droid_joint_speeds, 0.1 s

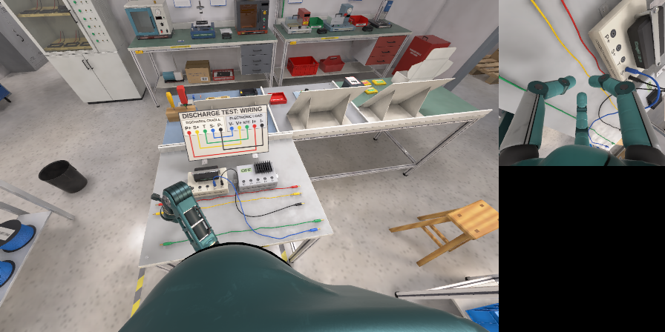R joints -21 11 114 23 -106 97, 462 143 103, 38 -19 -91, 25 -92 29, 25, tips 0 -20 153, 19 11 153, -18 10 153. Torso joints 704. Base. Camera 102 -19 791, 59 -15 -79, -25 -97 0

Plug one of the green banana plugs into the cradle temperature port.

[0.19, 0.03, -0.14, 0.68, 0.04, 0.38, 0.83, 0.000, 0.000, 0.000, 0.000, 0.000, 0.000, 0.000, 0.000, 0.000, 0.000, 0.000, 0.000, 0.00]
